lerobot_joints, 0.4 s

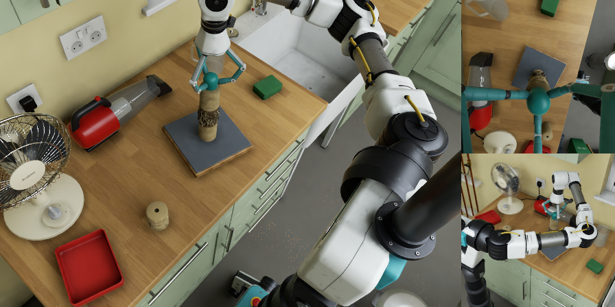R joints 87 52 -73 95 -91 104 66, 518 -232 245, 0 0 -100, -91 40 0, 35, tips 0 -24 166, 21 12 166, -21 11 166. Torso joints 480. Camera 82 339 995, 28 -48 -83, -78 -61 9
{"j1.pos": 86.7, "j2.pos": 51.8, "j3.pos": -73.3, "j4.pos": 94.7, "j5.pos": -91.1, "j6.pos": 104.1, "j7.pos": 66.4, "grip.pos": 20, "thumb_x.pos": 0.0, "thumb_y.pos": -23.7, "thumb_z.pos": 165.8, "index_x.pos": 21.2, "index_y.pos": 12.2, "index_z.pos": 166.3, "middle_x.pos": -20.9, "middle_y.pos": 11.3, "middle_z.pos": 166.4, "t1.pos": 480.4}

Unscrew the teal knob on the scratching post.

{"j1.pos": 88.0, "j2.pos": 52.0, "j3.pos": -74.7, "j4.pos": 94.8, "j5.pos": -90.4, "j6.pos": 103.8, "j7.pos": -1.2, "grip.pos": 12, "thumb_x.pos": 0.0, "thumb_y.pos": -16.1, "thumb_z.pos": 162.0, "index_x.pos": 10.9, "index_y.pos": 5.5, "index_z.pos": 161.3, "middle_x.pos": -9.5, "middle_y.pos": 6.1, "middle_z.pos": 161.4, "t1.pos": 479.4}
